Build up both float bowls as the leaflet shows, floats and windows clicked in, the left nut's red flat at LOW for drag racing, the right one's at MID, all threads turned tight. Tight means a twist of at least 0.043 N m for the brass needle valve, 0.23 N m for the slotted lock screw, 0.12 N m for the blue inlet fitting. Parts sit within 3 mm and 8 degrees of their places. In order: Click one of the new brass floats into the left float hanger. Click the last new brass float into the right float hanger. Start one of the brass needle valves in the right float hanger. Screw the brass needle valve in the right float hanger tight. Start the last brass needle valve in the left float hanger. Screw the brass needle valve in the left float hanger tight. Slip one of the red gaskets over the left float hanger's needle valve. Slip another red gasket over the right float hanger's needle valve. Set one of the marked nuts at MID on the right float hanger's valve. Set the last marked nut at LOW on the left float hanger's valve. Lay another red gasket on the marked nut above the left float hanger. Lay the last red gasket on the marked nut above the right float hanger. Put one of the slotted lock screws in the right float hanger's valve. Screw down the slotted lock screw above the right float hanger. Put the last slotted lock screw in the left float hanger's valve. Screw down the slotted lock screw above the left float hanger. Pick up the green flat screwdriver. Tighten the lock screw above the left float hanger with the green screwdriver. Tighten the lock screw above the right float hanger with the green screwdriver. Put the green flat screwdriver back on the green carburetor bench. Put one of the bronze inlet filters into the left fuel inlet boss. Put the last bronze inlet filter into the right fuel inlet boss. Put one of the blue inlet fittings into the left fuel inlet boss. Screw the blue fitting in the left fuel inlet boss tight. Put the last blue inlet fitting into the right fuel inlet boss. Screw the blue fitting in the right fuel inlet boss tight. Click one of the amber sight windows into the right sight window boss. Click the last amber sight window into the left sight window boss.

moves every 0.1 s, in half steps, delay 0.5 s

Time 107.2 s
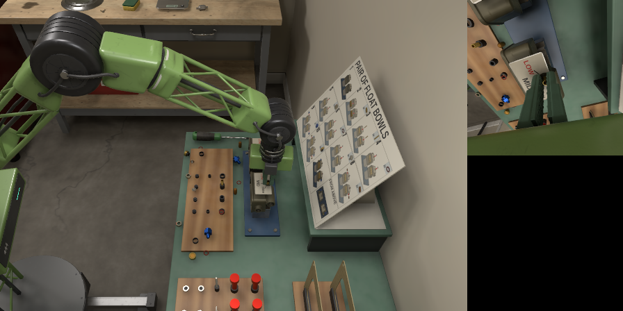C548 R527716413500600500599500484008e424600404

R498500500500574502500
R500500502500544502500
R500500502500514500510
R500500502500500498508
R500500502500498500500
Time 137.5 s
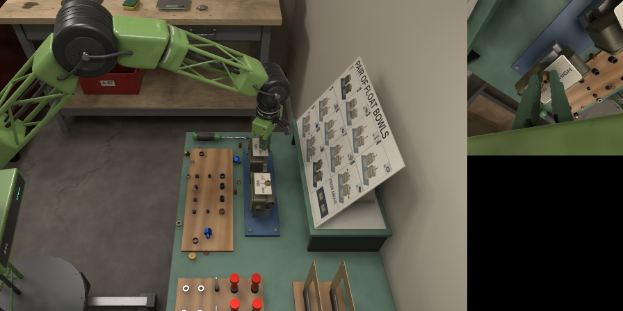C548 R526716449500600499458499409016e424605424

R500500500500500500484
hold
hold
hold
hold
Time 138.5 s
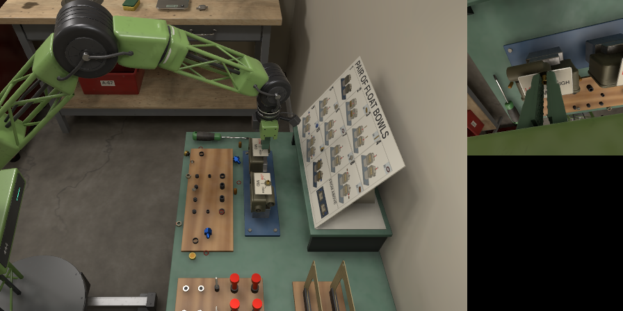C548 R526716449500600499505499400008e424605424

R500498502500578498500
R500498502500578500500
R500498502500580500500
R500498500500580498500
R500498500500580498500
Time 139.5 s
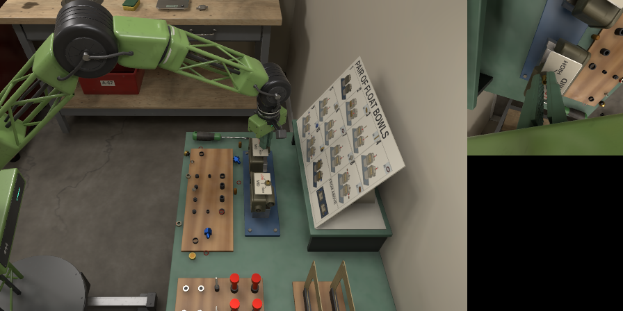C548 R526716449500600499418500443008e424605424

R500498500500578498500
R498498500500576498500
R498498500500576500500
R498498500500578500500
R498498500500578500500
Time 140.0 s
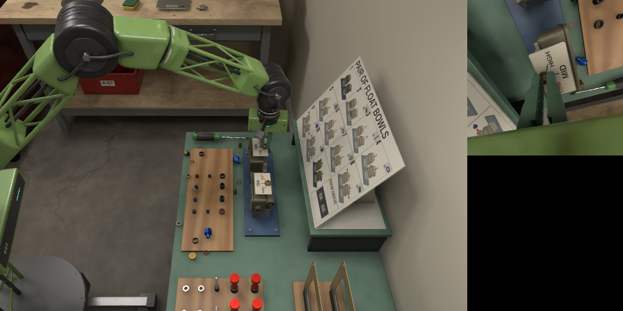C548 R527716449500600499401500516008e425605424

R498498500500578500500
R498498500500578500500
R498498500500578500500
R498498500500578500500
R498498502500578500500
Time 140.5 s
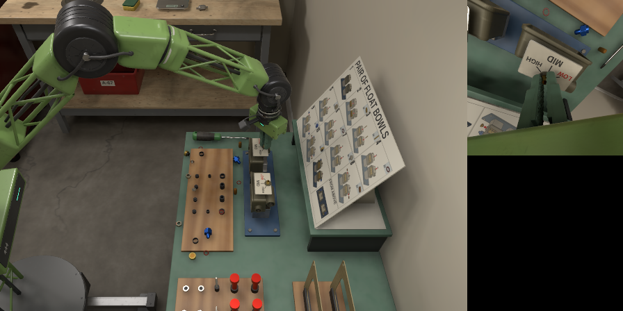C548 R527716449500600499439501579008e424605424

R498498502500578500500
R498498502500578500500
R498498502500578500500
R498498502500578500500
R498498502500576500500
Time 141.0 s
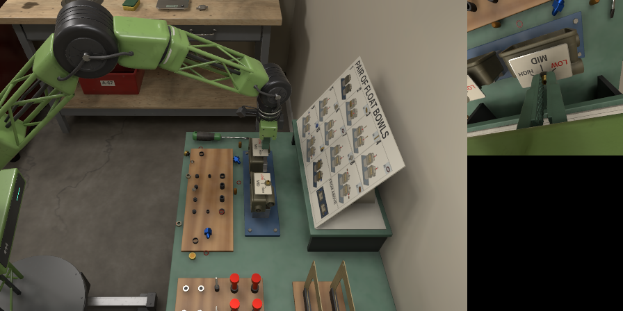C548 R527716449500600499510501599008e424605424

R498498502500576500500
R498498502500578500500
R498498502500578500500
R498498502500578500500
R500498502500578500500
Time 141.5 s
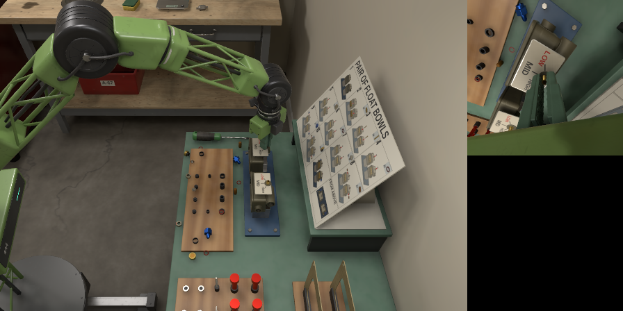C548 R527716448500600499576501565008e425605424

R500498502500566500500
R500498502500534500500
hold
hold
R500498502500534498500
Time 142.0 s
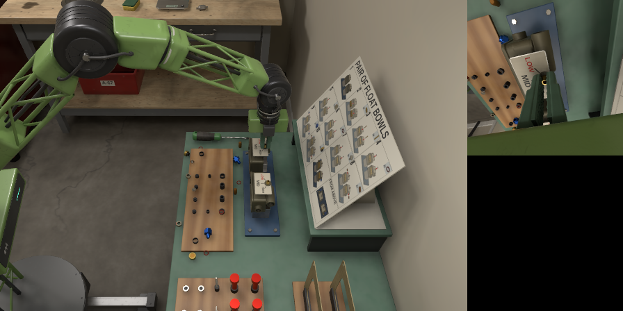C548 R526716448500600500600500495008e425605424

R500498502500568498500
R500498502500576500500
R500498502500576500500
R500498502500576500500
R500498502500550500500
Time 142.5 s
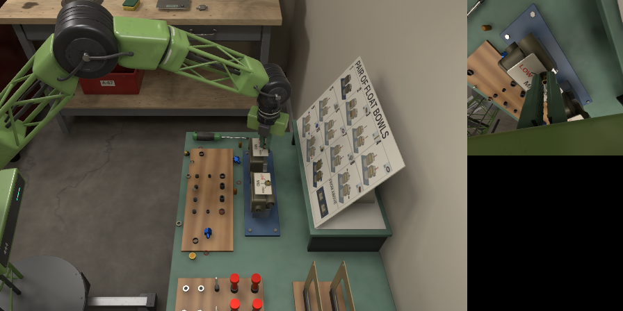C548 R526716448499600500594500466008e425605424

R500498502500518500500
hold
hold
R500498502500500500510
R500498502500500500508
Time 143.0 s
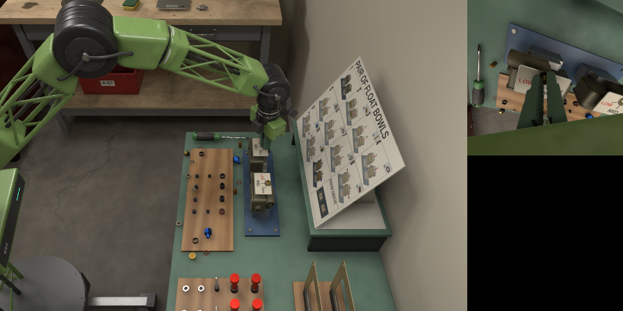C548 R526716449500600500549500413008e425605424

hold
hold
R500500500500486500500
R500500500500456500500
R500500500500432500500
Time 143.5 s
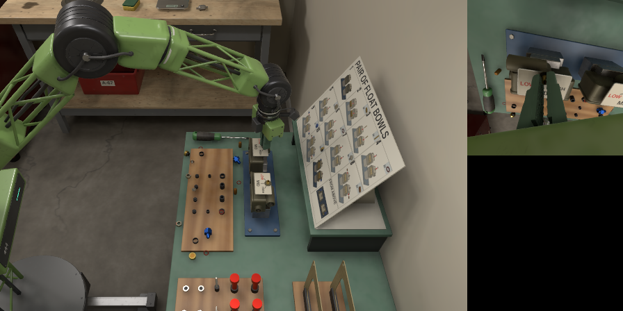C548 R526716449500600499541500409008e425605424

R500502500500422500500
R500502500500422500500
R500500500500422500500
R500500500500422500500
R500500500500422502500
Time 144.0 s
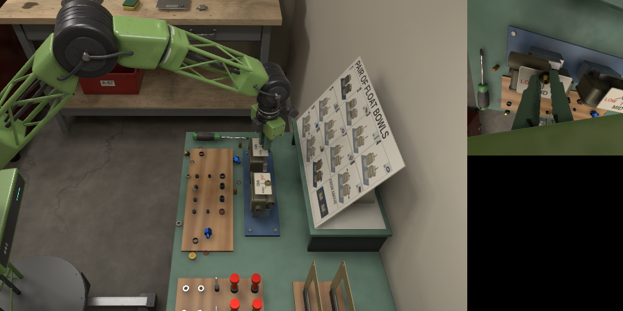C548 R526716449500600499555500417016e424605424

R500500500500422502500
R500500500500422500500
R500498500500422500500
R500500500500422500500
R500502500500422500500
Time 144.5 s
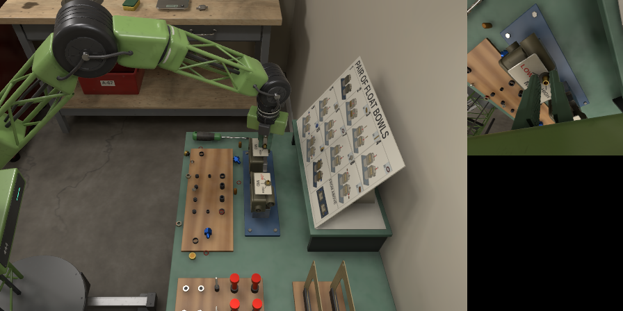C548 R526716449500600499595500470016e424605424

R500500500500424502500
R500500500500424502500
R500500500500422500500
R500498500500422500500
R500500500500422500500
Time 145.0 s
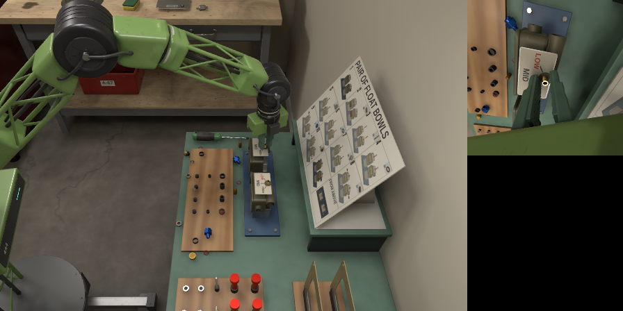C548 R526716449500600499586500551016e424605424

R500502500500422500500
R500498500500422502500
R500500500500422502500
R500502498500422500500
R500498500500422500500
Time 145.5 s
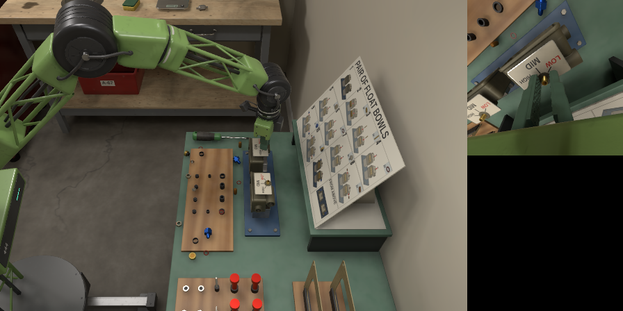C548 R526716449500600499528501596016e424605424

R500498500500422500500
R500502500500422500500
R500500500500424500500
R500500500500424502500
R500500500500422502500
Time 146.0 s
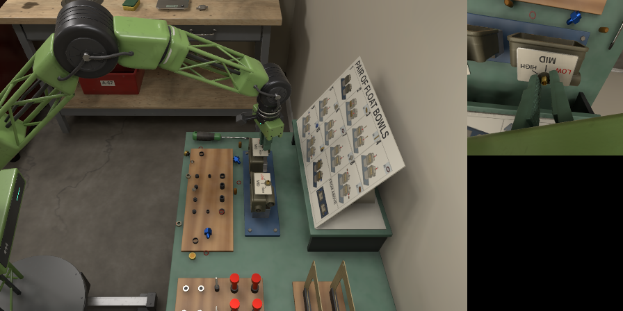C548 R526716449500600499455501589016e424605424

R500500500500422500500
R500500500500422500500
R500500500500422500500
R500500500500422500500
R500498500500422500500
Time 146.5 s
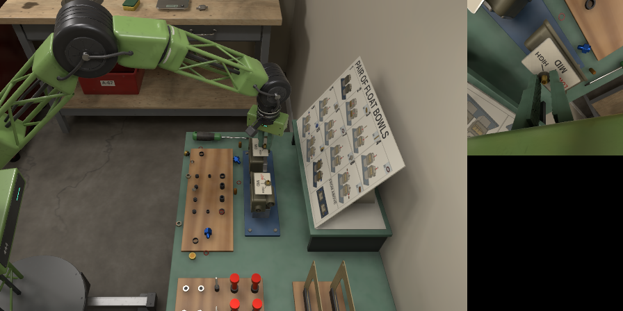C548 R526716449500600499409500541016e424605424

R500500500500422500500
R500502500500422500500
R500500500500422502500
R500500500500424502500
R500500500500424500500
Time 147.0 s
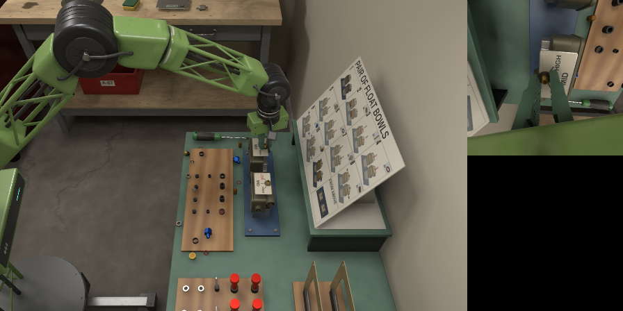C548 R526716449500600499408500460016e424605424

R500498500500422500500
R500500500500434500500
R500502500500466500500
hold
hold
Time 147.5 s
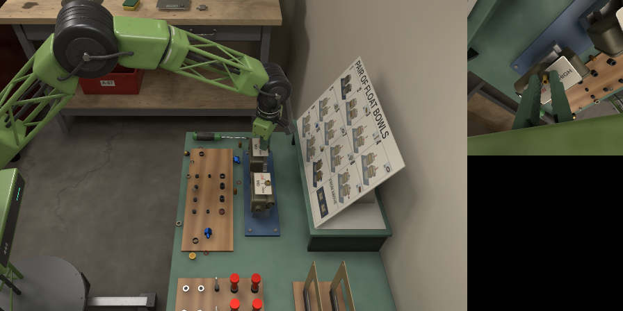C548 R526716449499600499461499408016e425605424

R502500500500500500484
hold
R500500500
hold
hold
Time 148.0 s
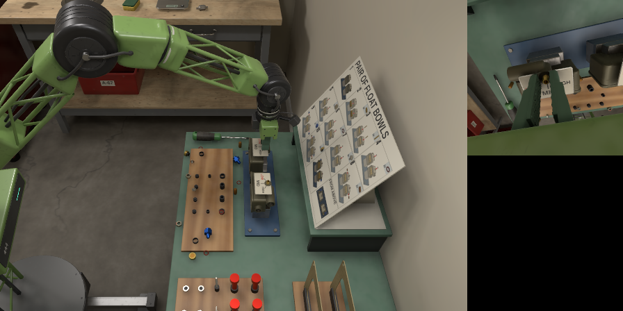C548 R526716449500600499505499400016e424605424

hold
R500500502500512500500
R500500502500544500500
R500498502500570500500
R500498502500578500500
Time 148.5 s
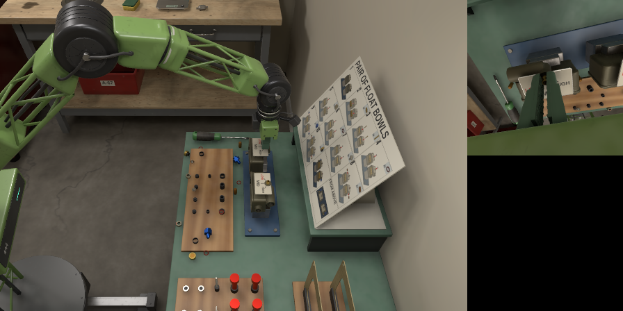C548 R527716449500600499505499400008e424605424

R500498502500578498500
R500498502500578498500
R500498502500580500500
R500498502500580500500
R500498502500580498500
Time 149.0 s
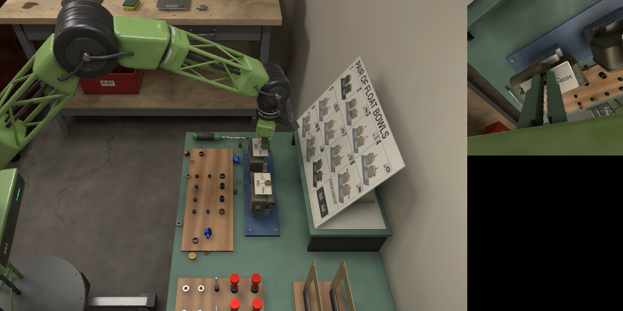C548 R526716449499600499468499405008e425605424

R500498502500580498500
R500498502500578500500
R500498502500578500500
R500498502500580498500
R500498502500580498500
